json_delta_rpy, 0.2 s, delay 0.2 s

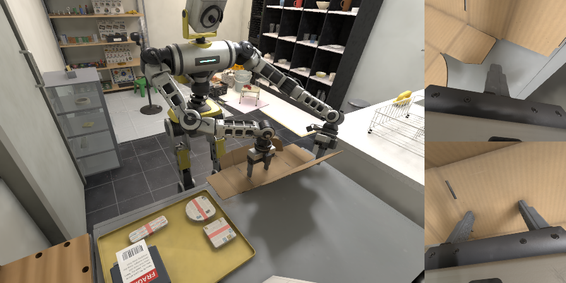R 437 86 815, 0 0 -100, -3 100 0, 84. L 530 346 836, 25 -43 -87, -3 89 -45, 0. Base. Camera 949 -432 1451, -72 40 -57, 47 88 2

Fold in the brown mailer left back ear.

{"right": {"grip": 0.76}, "left": {"position": {"x": -53.9, "y": -10.1, "z": -1.7}, "rotation": {"roll": -2.8, "pitch": 1.3, "yaw": -1.6}}}
